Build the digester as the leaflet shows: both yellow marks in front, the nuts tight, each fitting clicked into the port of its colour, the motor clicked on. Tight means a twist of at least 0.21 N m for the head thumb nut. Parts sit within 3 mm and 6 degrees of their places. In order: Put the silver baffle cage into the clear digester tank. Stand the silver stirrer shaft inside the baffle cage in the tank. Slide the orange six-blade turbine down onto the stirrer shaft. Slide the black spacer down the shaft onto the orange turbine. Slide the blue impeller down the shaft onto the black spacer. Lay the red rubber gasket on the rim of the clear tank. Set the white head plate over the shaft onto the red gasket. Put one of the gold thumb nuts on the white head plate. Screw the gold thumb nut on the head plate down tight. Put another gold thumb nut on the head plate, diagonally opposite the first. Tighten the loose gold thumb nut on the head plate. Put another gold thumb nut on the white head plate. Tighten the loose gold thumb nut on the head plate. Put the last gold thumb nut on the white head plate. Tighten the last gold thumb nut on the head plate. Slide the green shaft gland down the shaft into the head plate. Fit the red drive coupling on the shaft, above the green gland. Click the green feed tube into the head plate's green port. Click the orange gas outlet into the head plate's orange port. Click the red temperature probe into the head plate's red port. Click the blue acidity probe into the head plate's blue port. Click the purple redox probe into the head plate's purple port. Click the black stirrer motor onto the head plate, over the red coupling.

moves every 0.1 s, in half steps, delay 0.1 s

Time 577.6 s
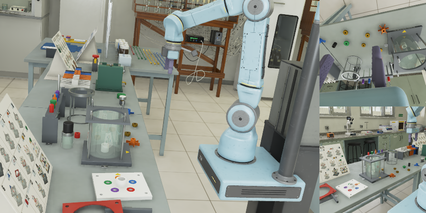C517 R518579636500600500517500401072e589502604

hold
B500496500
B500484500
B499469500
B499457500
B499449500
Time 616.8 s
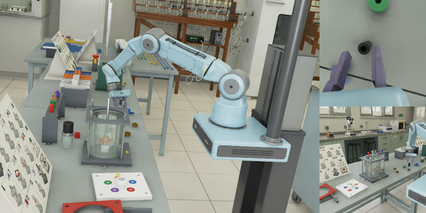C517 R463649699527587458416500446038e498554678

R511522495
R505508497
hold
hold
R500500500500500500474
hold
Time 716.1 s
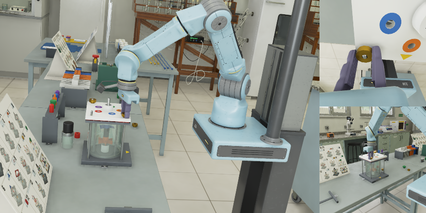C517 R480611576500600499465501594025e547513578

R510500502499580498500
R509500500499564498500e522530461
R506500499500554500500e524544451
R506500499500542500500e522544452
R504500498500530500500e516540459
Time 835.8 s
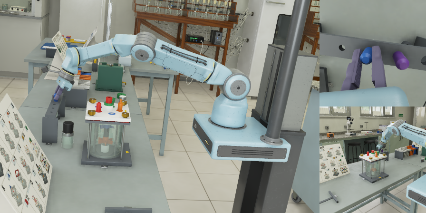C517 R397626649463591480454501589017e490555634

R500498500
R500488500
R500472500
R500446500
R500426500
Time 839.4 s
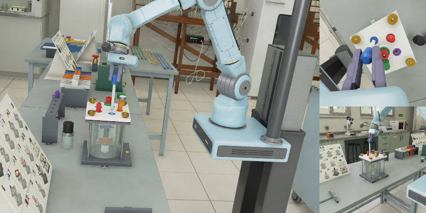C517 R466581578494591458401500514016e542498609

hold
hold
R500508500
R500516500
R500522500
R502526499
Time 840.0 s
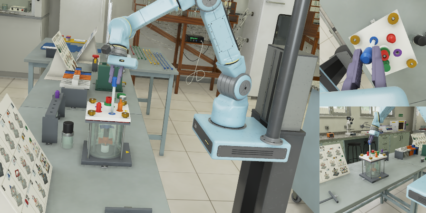C517 R466583578494591458401500514016e541498609

R501544497
R499564498
R498578501
R500578500
R500564500
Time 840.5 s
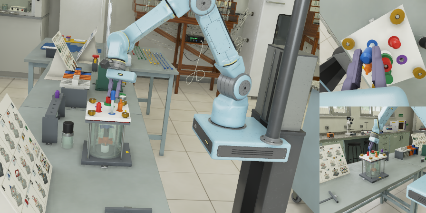C517 R466597578495591458401500514016e535503606

R500546500
R500530500
R500524500
R500518500
R500524500
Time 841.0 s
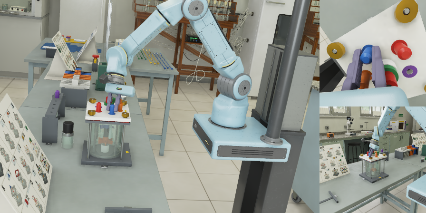C517 R466609578494590457401500514016e529507605

hold
hold
R499508498
R499496498
R500494500
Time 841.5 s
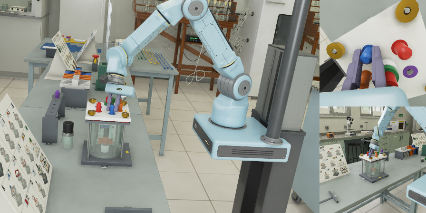C517 R466609578494590458401500514016e529507605

hold
hold
R500494500500500500510
hold
hold
hold
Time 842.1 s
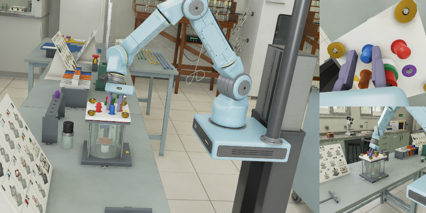C517 R466608578494590458401500514027e530507605

R500492500
R497480499
R496464502
R496452502500502500500
R487452515500508500508
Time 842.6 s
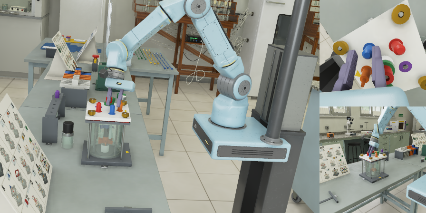C517 R465602578494590458401500514027e532505606

R469464537500514500500
R446476565500522500500e484504514
R428478586500528500500e471512518
R419480597500532500500e463518524
R415484601500534500500
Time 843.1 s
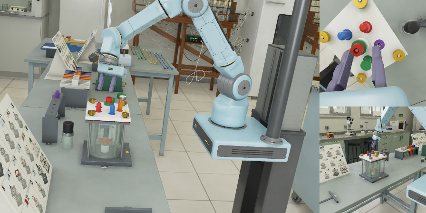C517 R452593594486591460405500533035e531504610

R417494600500534500500
R416502599500532500500
R416512599498532501500
R417520600499534503500
R418528600501536502500
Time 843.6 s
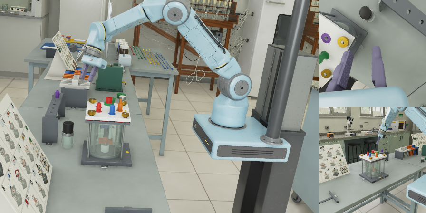C517 R429593622475590465421501561035e517514618

R419534597501534502500
R418540598501534502500
R421544596500532500500
R423546591501532502500
R426550587501532502500
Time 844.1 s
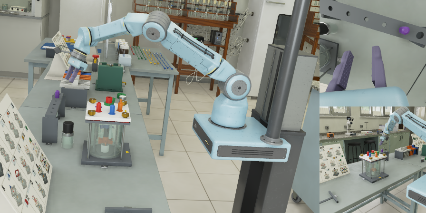C517 R408604650466591475444501583035e500533630

R439542572501526502500
R458530552499518503500
R476516529499510503500
R489506510501504502500
hold
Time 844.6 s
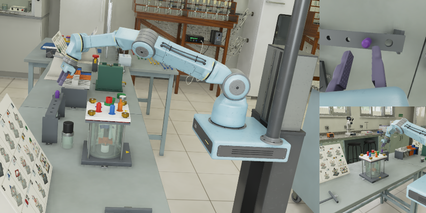C517 R396612665462590482460501591035e491553643

hold
hold
R501520497
R504540494
R499552489
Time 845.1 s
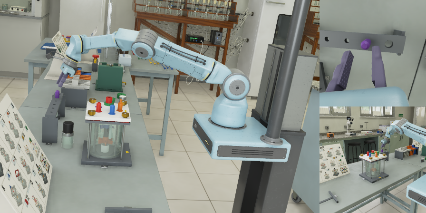C517 R396615664461590482460501592035e491553643

R495552489
R492540488
R495524489
R498512492
hold
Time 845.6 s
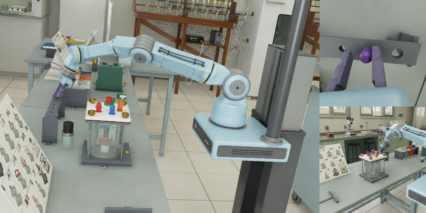C517 R395625661461590482460501592035e489559641

hold
R500500500500500500475
hold
hold
hold
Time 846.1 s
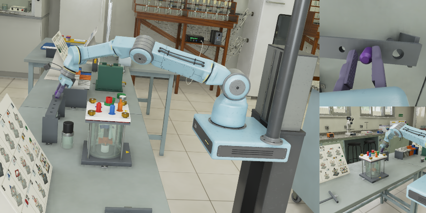C517 R395626661461590482460500592020e489559641

hold
hold
R500498500
R500488500
R500474500
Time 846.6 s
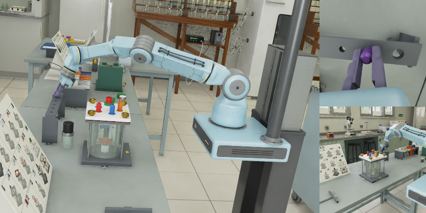C517 R395625661461590482460501592016e489559641

R500452500
R500432500
R502418499
R500416500
R500432500
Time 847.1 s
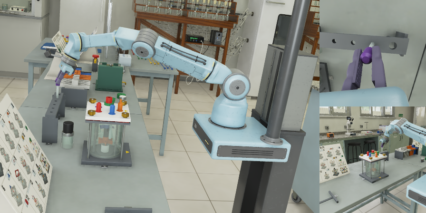C517 R395609661461590482460500592016e491552641

R500454500
R500476500
hold
hold
hold
R509490487500492500500
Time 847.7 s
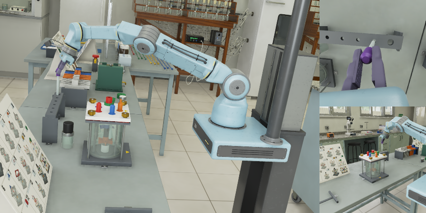C517 R395600661461590482460500592016e492549642

R524476471500480500500
R545454444500464500500e525440464
R562440425499450498500e538426458
R573434411499442498500
R577438409500440500500
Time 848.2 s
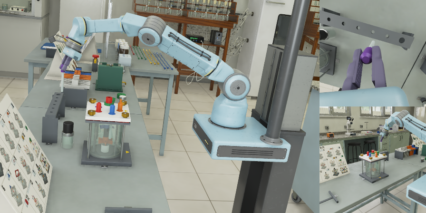C517 R404591650466590473438500578016e498536635

R579442404500436500500
R583448400501434497500
R584460401501434497500
R587472398499434498500
R587492398499436498500
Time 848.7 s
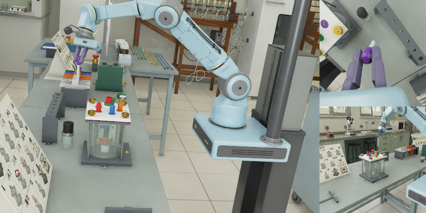C517 R425576624487590459404499529016e511517627

R587510398501438497500
R585524403502440499500
R577532414500444500500
R553534438499460498500
R529532467499476498500
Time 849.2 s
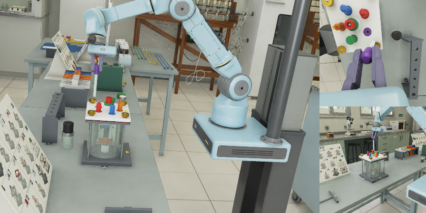C517 R448579597511590459404499473016e521509618

R512520488500488500500
hold
hold
hold
R500508500
R500516500502500499500
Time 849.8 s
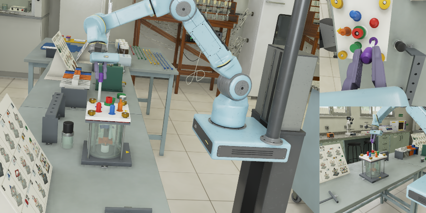C517 R452584592516590460407499462016e521510617

R500520500
R500524500
R500538500
R500556500
R500572500
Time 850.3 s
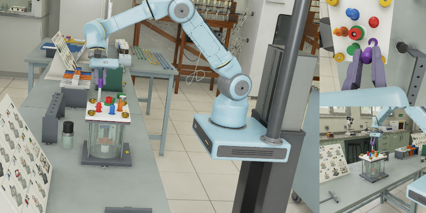C517 R452591592516591461407500462016e519512616

R500574500
R500560500
R500540500
R500530500
R500522500e494510492
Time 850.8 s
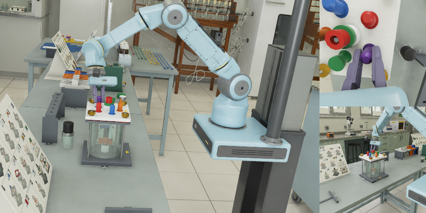C517 R452607592516590461407500462016e514518614

R500518500e496510491
R500522500
hold
hold
R500508500
R500496500
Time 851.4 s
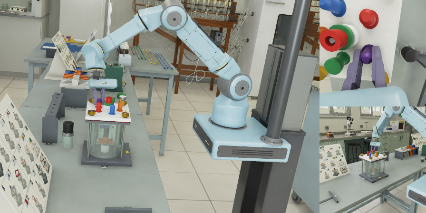C517 R452609592516590460407500462016e513519613

R500494500
hold
hold
R500492500500500500510
hold
hold
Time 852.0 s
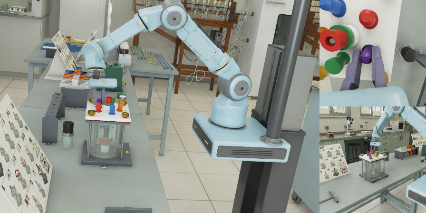C517 R452608592516590460407499462022e514519613

R501500502
R498494501
R497482499
R497462499
R500438500503496501500
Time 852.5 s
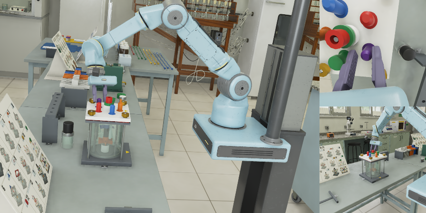C517 R452605592516590460407500462026e514518613

R486438502505488502531
R461460501508478503500
R440490499511470504500
R431510499510468507500
R428520501510468508500
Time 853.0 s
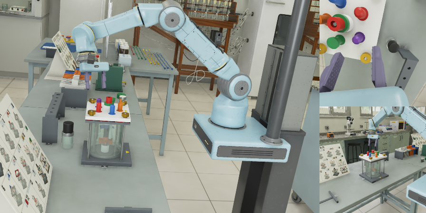C517 R442594593519593470416500446057e512520614

R427532499510466508500
R432556496510464511500
R436578495509464514500
R455596494508466512500
R477606493507472510500
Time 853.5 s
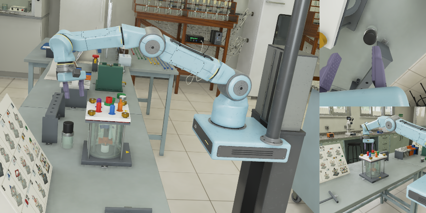C517 R424608592518597485438499422057e496547614

R494590492503480507500
R502562495502488504500
R503532497
hold
hold
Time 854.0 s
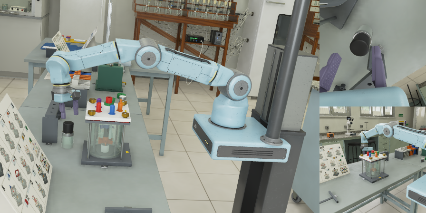C517 R423626591515598490449499414057e493558611

hold
R497518508
R495538513
R495552513
R500552509
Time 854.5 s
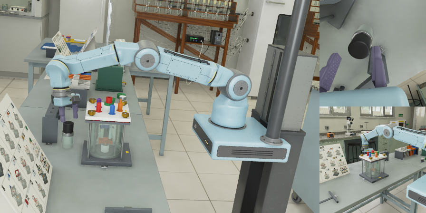C517 R422631593515598490449499414057e493560612

R503540507
R507526506
R505512502501500502500
hold
hold
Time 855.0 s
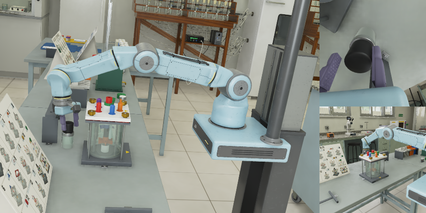C517 R423639594515598490449499414057e492562612

R500500500502500499474
hold
hold
hold
hold
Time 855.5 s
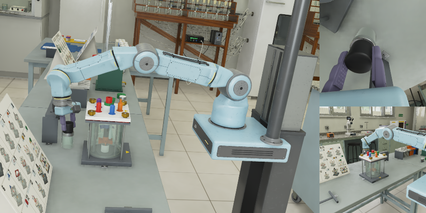C517 R423639594515598491449500414039e492563612

hold
R498498501
R498488501498500501490
R501474502
R501462502500500500500
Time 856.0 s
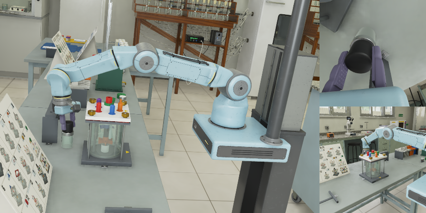C517 R423638594515598490449499414039e492562612

R500462500
R500476500
hold
R500498500
hold
R500494500
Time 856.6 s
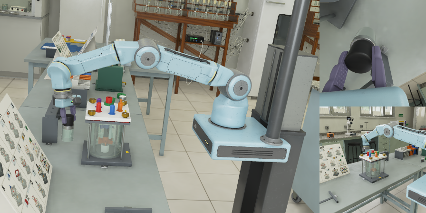C517 R423632594515598490449499414038e493558612

R500478500
R500454500
R502416499500502500500
R506388499500504500500
R514370498
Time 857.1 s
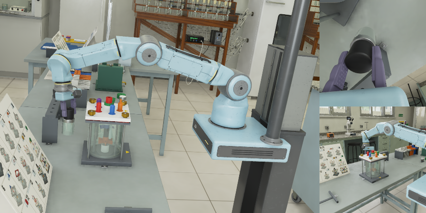C517 R423622594515598490448499415038e494553612

R523368494502504499500
R537374489502506499500
R554382488500506500500
R575404485500506500500
R586432482500506500500
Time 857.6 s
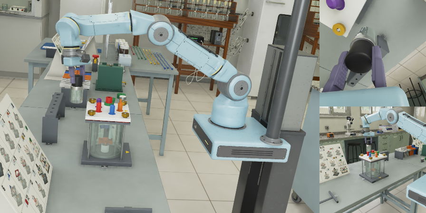C517 R431587592514599490444499417038e505531612

R597452477500506500500
R607466474500506500500e596410484
R595484478502506499500e584432487
R564506486502504499500
R532514494
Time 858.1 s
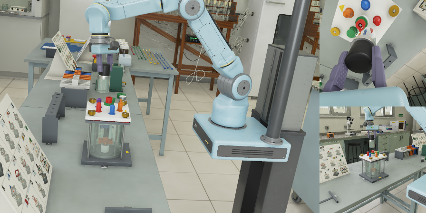C517 R457575586512599489439499420038e529506608

R512508497
R504500498500502500500
hold
hold
R500512500
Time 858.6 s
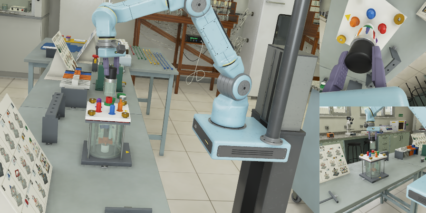C517 R461577585512599489438499421038e532504608

R500526500
R500534500499500498500
R501536502
R501530502
R500522500
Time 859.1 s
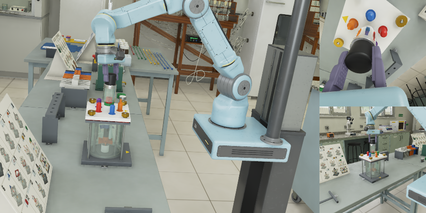C517 R461584585513599488438499421038e530506607

R500514500
R500508500
R500502500
R500500500
hold
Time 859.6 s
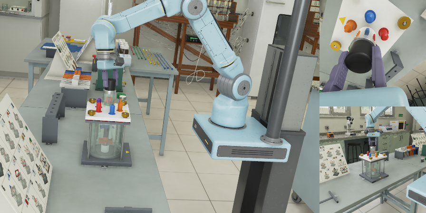C517 R461588585513599489438499421038e529507607

hold
R500504500
R500510500
R500516500
R501518502
R501520502
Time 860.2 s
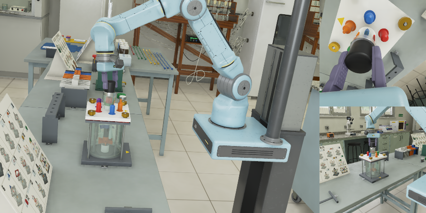C517 R461591585513598488438499421038e528508606

R500518500
R500520500
R500524500
hold
hold
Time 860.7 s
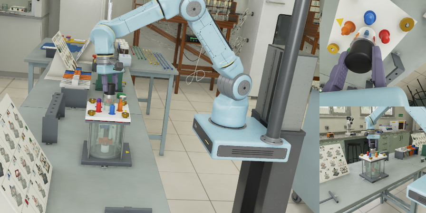C517 R461592585513599489438499422038e527508606

R500508500
R500494500
R500492500
hold
hold
R500492500500500500510
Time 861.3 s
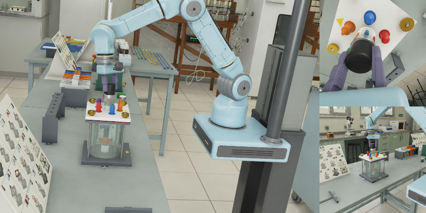C517 R461592585513599489438499422038e528508606

hold
hold
hold
R500498500
R499488498
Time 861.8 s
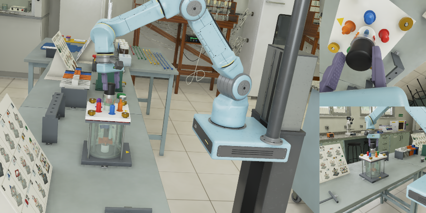C517 R461591585513599489438499422049e528508606

R498468496500500500523
R499444498
R511430504
R530432513
R549440519
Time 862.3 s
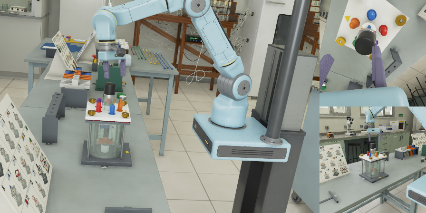C517 R462578585513599489438499422072e531505608

R565448525
R563460526
R544474519
R522488510
R508496503
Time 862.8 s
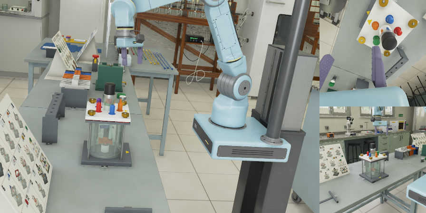C517 R476567591513599489438499421072e546494615

hold
hold
hold
hold
hold
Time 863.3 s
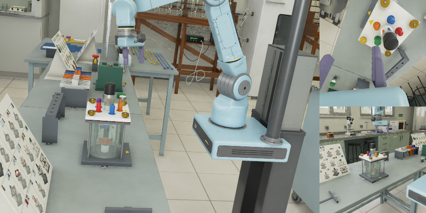C517 R477567591513599489438499421072e547493615

hold
hold
hold
hold
hold
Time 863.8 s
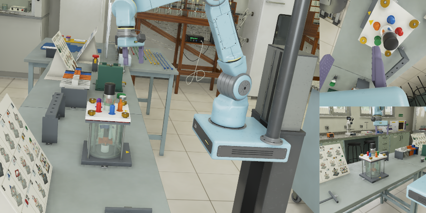C517 R477567591513599489438499421072e547493615

done
